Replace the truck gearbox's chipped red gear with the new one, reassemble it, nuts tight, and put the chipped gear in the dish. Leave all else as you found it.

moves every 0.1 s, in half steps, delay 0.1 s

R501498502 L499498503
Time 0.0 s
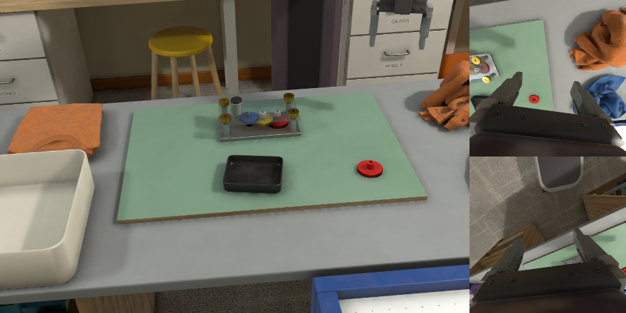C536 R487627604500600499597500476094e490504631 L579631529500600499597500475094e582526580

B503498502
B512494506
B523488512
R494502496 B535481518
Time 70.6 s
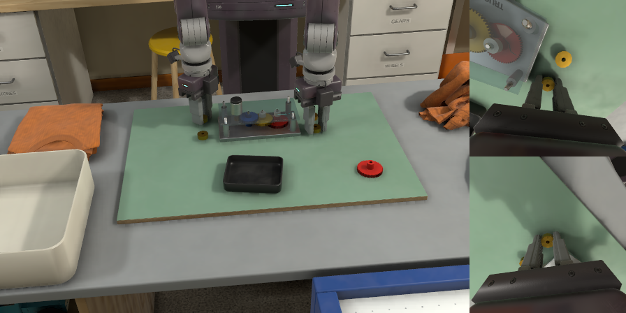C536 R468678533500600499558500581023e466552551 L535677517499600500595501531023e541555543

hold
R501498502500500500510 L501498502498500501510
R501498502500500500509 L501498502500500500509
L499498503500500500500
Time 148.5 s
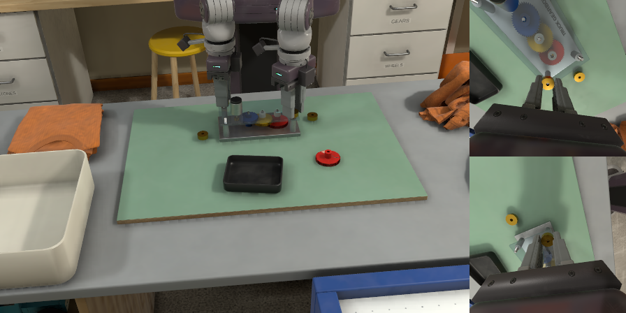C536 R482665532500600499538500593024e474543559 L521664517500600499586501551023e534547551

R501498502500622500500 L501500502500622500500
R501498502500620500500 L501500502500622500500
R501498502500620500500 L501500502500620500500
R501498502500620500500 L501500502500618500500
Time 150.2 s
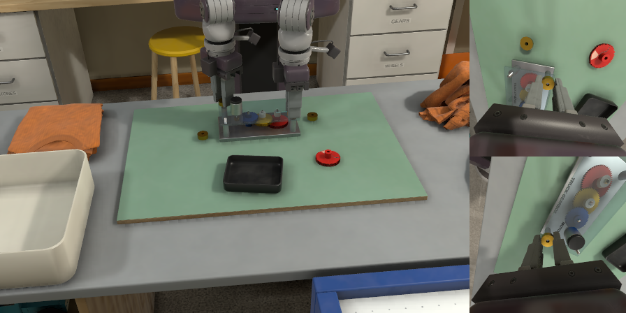C536 R482665532500600499565499424023e474543559 L521664517499600499506499400023e534547551

R501498502500522500500 L501498502500514500500
R500498500500522500500 L501498502500516500500
hold
hold
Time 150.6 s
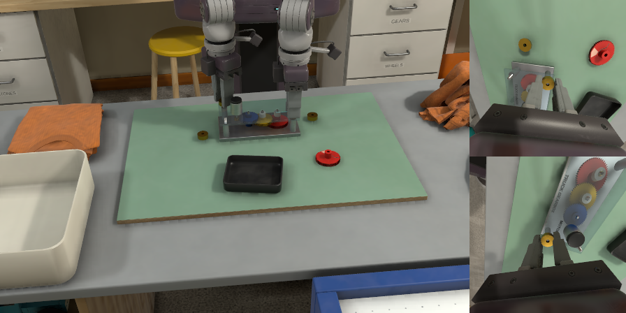C536 R482665532500600499554499416023e474543559 L521664517499600500498500400023e534548551

R500498500498504501500
hold
hold
L499498503500508500500
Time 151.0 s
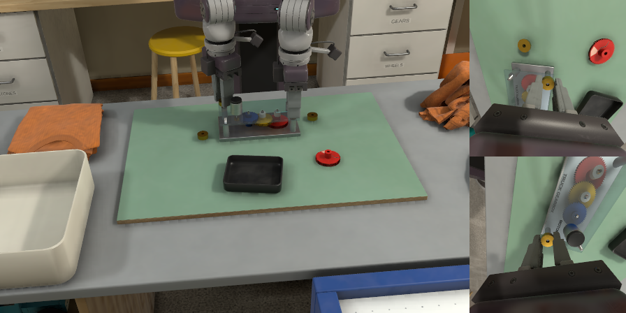C536 R482665532500600499553499415023e474543559 L521664517499600499498499400023e534547551

L499498503500514500500
L499498503500518500500
L501498502500518500500
hold
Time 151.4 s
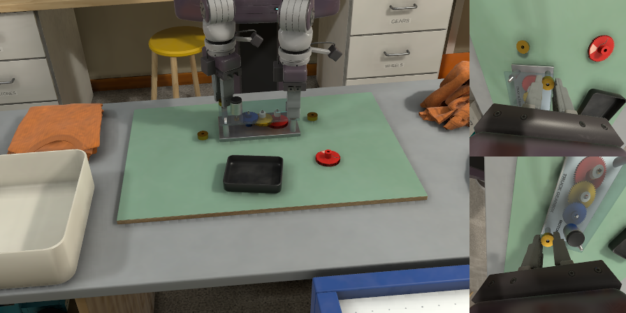C536 R482665532500600499553499415023e474543559 L521664517499600499490499401023e534547551

L501498502500506500500
hold
hold
R500498500500502500510 L499498503500504500510
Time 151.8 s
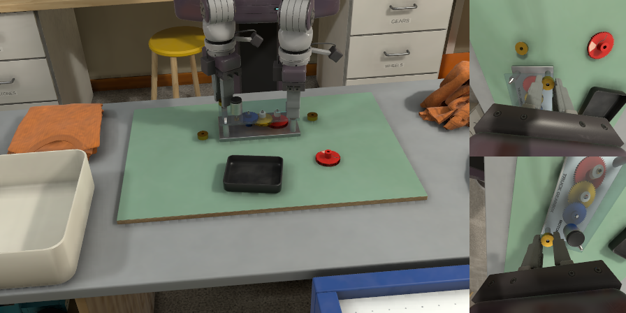C536 R482665532500600499553499415023e474543559 L521664517499600500487499401023e534548551

R500498500500502500509 L499498503500504500509
hold
hold
R499494503500494500500 L501492502500494500500
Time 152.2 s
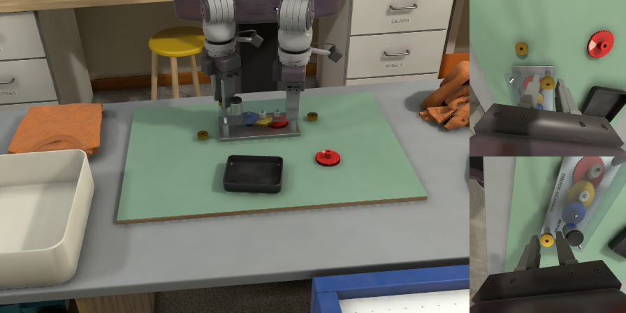C536 R482665532500600499552499415032e474543559 L521664517499600500485500401032e534547551

R499484503500484500500 L501484502500482500500
R493474494500460500500 L507476508500460500500
R482470481500430500500 L518470521500428500500
R472486464500410500504 L532486535499408498504
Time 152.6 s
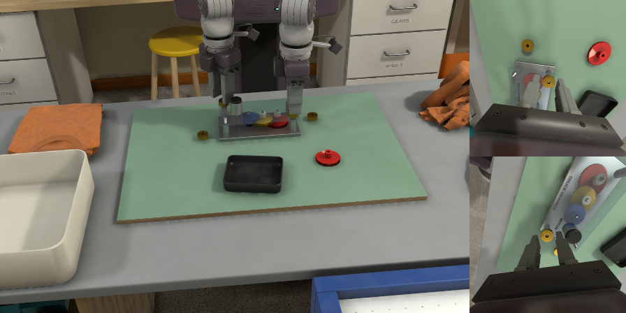C536 R481660530500600499575499434032e472540560 L523660519499600499517500401032e536543554

R460516449500402500500 L543518546499400498500
R458536443500402500500 L543536548500400500500
R460538449500402500500 L540538545500400500500
R469530462498400501500 L533530537502400499500
